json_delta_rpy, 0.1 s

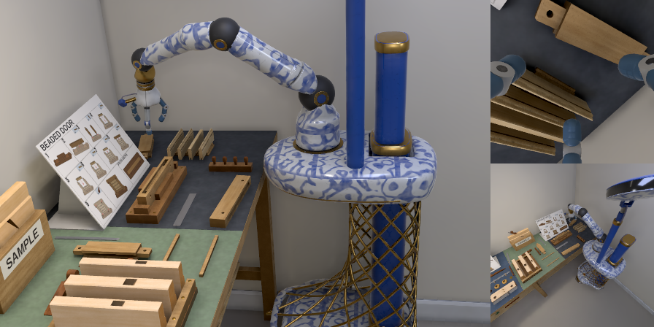R 644 -87 135, 13 -25 -96, 19 -94 27, 78, tips 0 -51 147, 44 25 147, -35 20 146. Base. Camera -88 1816 908, 19 -88 -43, -98 -17 -8

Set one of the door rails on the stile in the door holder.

{"arm": {"position": {"x": 9.4, "y": -15.2, "z": -3.4}, "rotation": {"roll": -0.1, "pitch": -1.2, "yaw": -6.7}}}
